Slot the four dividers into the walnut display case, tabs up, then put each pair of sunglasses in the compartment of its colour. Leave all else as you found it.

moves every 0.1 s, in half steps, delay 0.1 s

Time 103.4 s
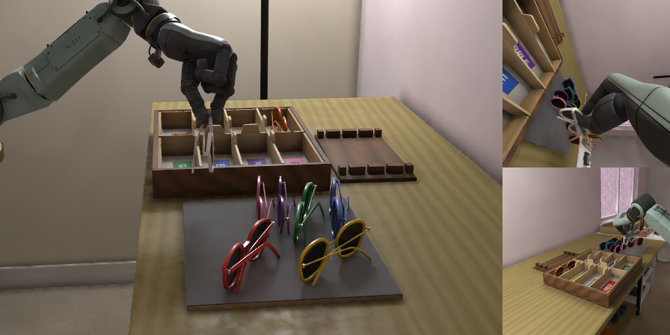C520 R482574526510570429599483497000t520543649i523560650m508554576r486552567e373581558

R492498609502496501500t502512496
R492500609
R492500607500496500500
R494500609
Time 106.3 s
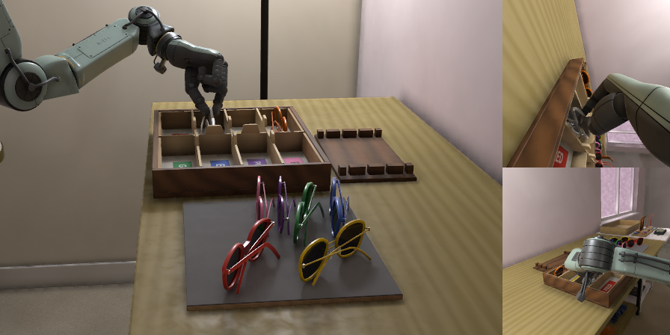C520 R476596612517570431598482506000t519542648i522562650m508554576r486552567e381576582

Rt500495500i499504501m500500501r500500501
Rt501490500i498512501m500499506r500498506
Rt501487500i498513500m500500507r500497508
Rt502489500m500500507r500497508
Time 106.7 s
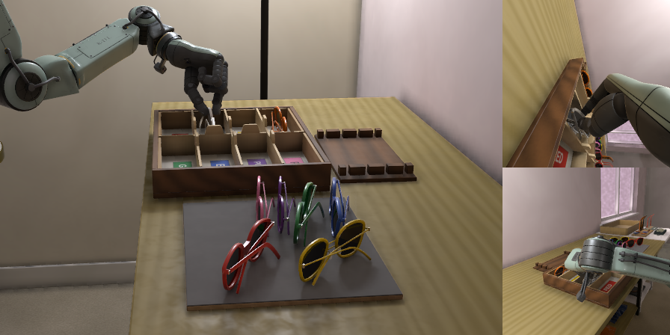C520 R476596611517570431598482506002t519538648i522565651m508553578r487551569e381576582

Rt501492500m500500507r500499506
Rt501496500i500502499m500498505r500500504
R500490500m500499504
R500474500t501500501
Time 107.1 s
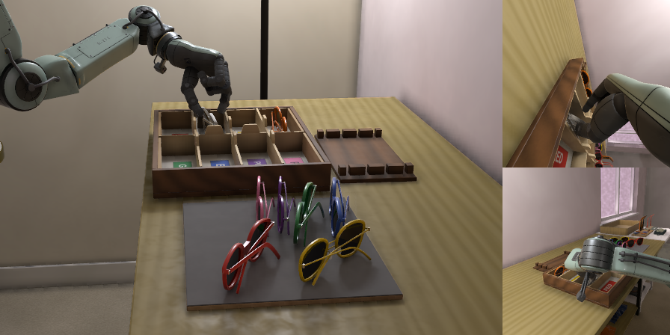C520 R476596611517570431598482506018t520527648i521575650m508552588r487548579e381576582

R504458487t500504501r500500501
R508448463500504500500t499506500
R513456435500508500500t499506500
R517478411498510499500t500505500
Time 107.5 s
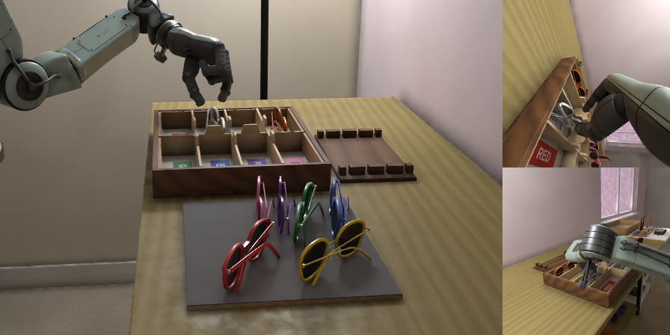C520 R476587608516570431598482505015t520530649i521575650m508552589r487548579e382576582

R520494399498512499500t500504500
R521500397498512499500t500503500
R519500397498512499500t500503500
R519500397498512499500
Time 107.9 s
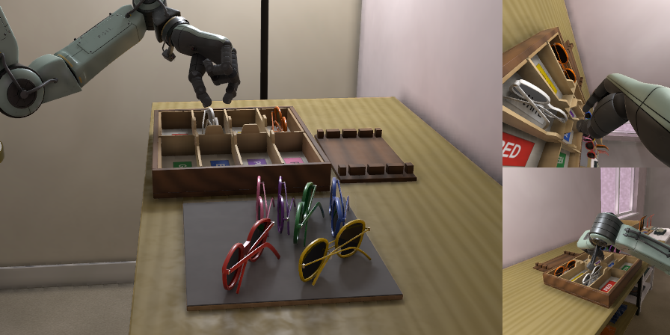C520 R480585587510570430598482497009t520535649i521575650m508552589r487548580e382578575

R521500397498512499500
R521500397498512499500
R519500397498512499500
R519498397499512497500
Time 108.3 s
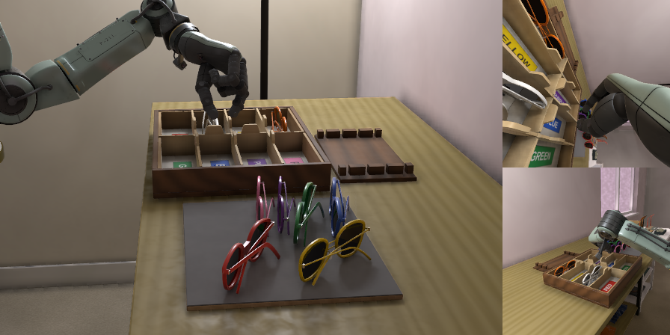C520 R485585561503570429598483487007t520537649i521575650m508552589r487548580e382579567

R521498397499512497500
R521500397498512499500
R521500397498512499500
R521500397498512499500
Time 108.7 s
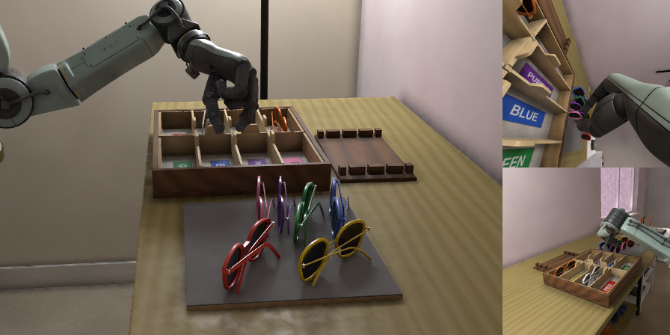C520 R489585538496570428596482477007t520537649i521575650m508552590r487548580e384579563

R521500397498510499500
R521500397499510497500
R523498398499512497500
R521498397498512499500
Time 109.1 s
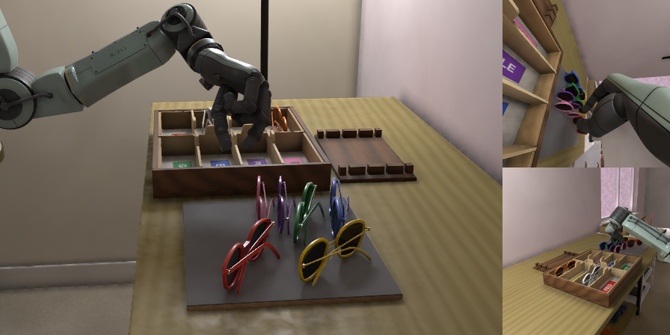C520 R493584518491569429594482470007t520537649i521575650m508552590r487548580e388578559

R521500397498512499500
R521500397498510499500
R523498398499510497500
R523498398499512497500
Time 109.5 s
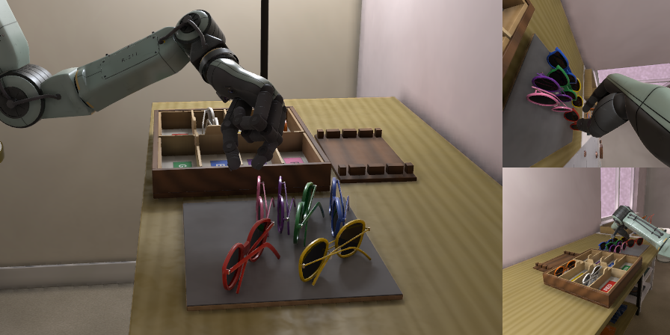C520 R497584492483569429590482460007t520537649i521575650m508552590r487548580e398574551

R522504402498510499500
R518514411498510499500
R513524435
R508530469499502497500
